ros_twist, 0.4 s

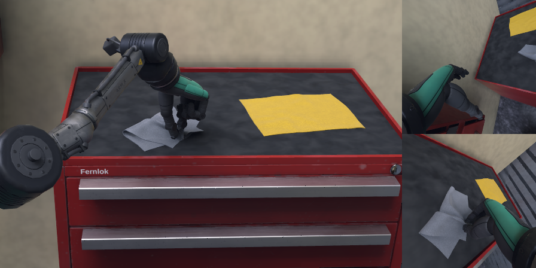R 638 -266 980, 1 0 -100, 100 0 1, 0, tips 16 37 124, 17 53 125, 7 44 67, -10 41 60, -21 40 54. L 559 87 1224, 0 0 -100, -100 0 0, 96, tips 15 12 123, 21 -106 124, 4 -106 125, -13 -107 122, -28 -104 102. Camera -220 -1036 1541, 69 57 -44, 65 -76 3

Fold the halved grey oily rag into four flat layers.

right_twist: {linear: {x: 0.012, y: 0.045, z: 0.027}, angular: {x: 0.00, y: 0.00, z: 0.22}}
right_gripper: {position: 0.000}
right_thumb: {thumb_x: 0.000, thumb_y: -0.004, thumb_z: 0.002}
right_index: {index_x: 0.000, index_y: 0.003, index_z: 0.003}
right_middle: {middle_x: -0.001, middle_y: -0.002, middle_z: 0.008}
right_ring: {ring_x: 0.001, ring_y: -0.001, ring_z: 0.006}
right_little: {little_x: -0.001, little_y: 0.000, little_z: 0.006}
left_twist: {linear: {x: 0.000, y: 0.000, z: 0.000}, angular: {x: 0.00, y: 0.00, z: 0.00}}
left_gripper: {position: 0.096}
left_thumb: {thumb_x: 0.000, thumb_y: 0.000, thumb_z: 0.000}
left_index: {index_x: 0.000, index_y: 0.000, index_z: 0.000}
left_middle: {middle_x: 0.000, middle_y: 0.000, middle_z: 0.000}
left_ring: {ring_x: 0.000, ring_y: 0.000, ring_z: 0.000}
left_little: {little_x: 0.000, little_y: 0.000, little_z: 0.000}
